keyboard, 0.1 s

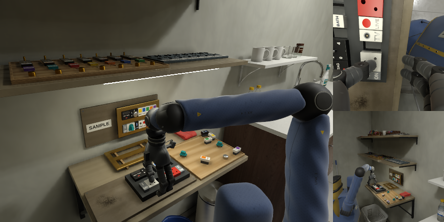R -24 533 589, 1 100 -1, 60 -2 -80, 50, tips 0 -36 175, 15 36 178, -15 37 178. Base. Camera 602, 1 38 93, 100 -2 0

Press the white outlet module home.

> r1 z10 thumb 0 -5 0 index 0 5 0 middle 0 6 0
